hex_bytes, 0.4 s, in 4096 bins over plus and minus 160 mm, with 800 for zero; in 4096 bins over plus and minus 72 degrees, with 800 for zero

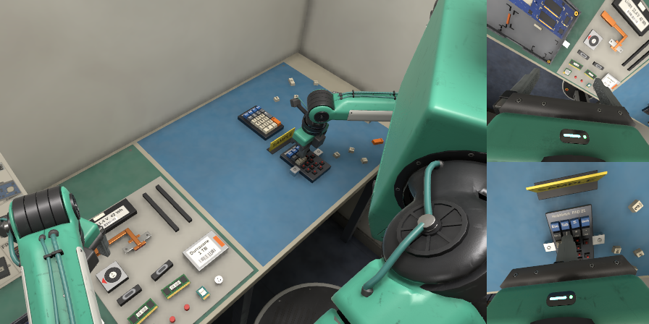R 237 898 815, -6 100 6, 73 0 68, 0. L -250 686 297, 0 100 0, 39 0 92, 110. Base. Camera 943, 4 76 65, 100 -6 0

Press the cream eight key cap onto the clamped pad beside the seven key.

7E97F8897800800800FED7F97F37FF800800800000800800800
